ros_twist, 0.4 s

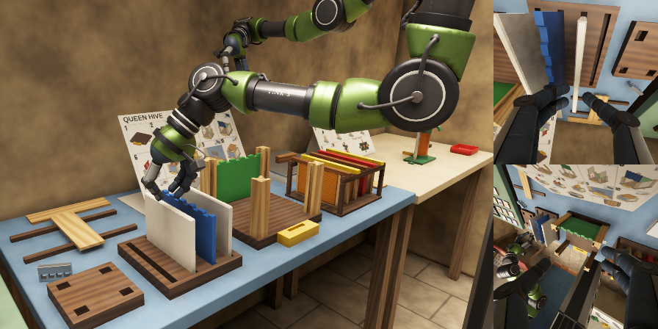R 657 -237 369, -27 50 -82, -14 -86 -48, 75, tips 0 -46 146, 12 46 147, -12 46 147. L 561 244 172, 30 -18 -94, 39 92 -6, 18, tips 0 18 145, 12 -17 147, -12 -17 147. Base. Camera 114 828 455, 40 -87 -29, -90 -43 3

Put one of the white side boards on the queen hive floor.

right_twist: {linear: {x: 0.000, y: 0.000, z: 0.000}, angular: {x: 0.00, y: 0.00, z: 0.00}}
right_gripper: {position: 0.075}
right_thumb: {thumb_x: 0.000, thumb_y: 0.000, thumb_z: 0.000}
right_index: {index_x: 0.000, index_y: 0.000, index_z: 0.000}
right_middle: {middle_x: 0.000, middle_y: 0.000, middle_z: 0.000}
left_twist: {linear: {x: 0.002, y: -0.001, z: -0.015}, angular: {x: 0.00, y: 0.00, z: 0.01}}
left_gripper: {position: 0.018}
left_thumb: {thumb_x: 0.000, thumb_y: 0.000, thumb_z: 0.000}
left_index: {index_x: 0.000, index_y: 0.000, index_z: 0.000}
left_middle: {middle_x: 0.000, middle_y: 0.000, middle_z: 0.000}
cmd_vel: {linear: {x: 0.000, y: 0.000}, angular: {z: 0.000}}
